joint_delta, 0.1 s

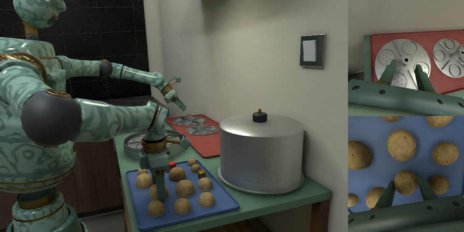R joints 72 71 -84 119 100 -92 77, 398 -331 22, 1 1 -100, 0 -100 -1, 52. L joints 93 48 -104 60 116 -39 -6, 704 384 85, 60 -22 -77, -35 -94 0, 44. Torso joints 299. Base. Camera 279 -996 399, 25 94 -24, 96 -27 -6

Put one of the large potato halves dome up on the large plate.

R522501507514532469520490 L500501500500500500500500 B500500500
